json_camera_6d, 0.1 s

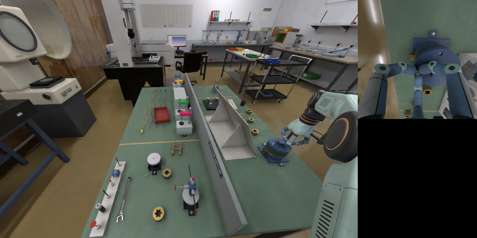R 566 128 620, -1 78 62, -92 -25 30, 9, tips 0 -12 132, 11 6 133, -11 8 132. Base. Camera 571, 0 -79 -62
{"arm": {"position": [0.566, 0.128, 0.620], "rotation": [-0.387, 0.570, -0.724, -0.922, -0.246, 0.299], "gripper": 0.009, "thumb": [0.000, -0.012, 0.132], "index": [0.011, 0.006, 0.133], "middle": [-0.011, 0.008, 0.132]}, "base": [0.000, 0.000, 0.000]}

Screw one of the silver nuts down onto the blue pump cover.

{"arm": {"position": [0.567, 0.129, 0.621], "rotation": [-0.388, 0.568, -0.725, -0.922, -0.246, 0.300], "gripper": 0.019, "thumb": [0.000, -0.017, 0.132], "index": [0.016, 0.009, 0.133], "middle": [-0.014, 0.010, 0.132]}, "base": [0.000, 0.000, 0.000]}
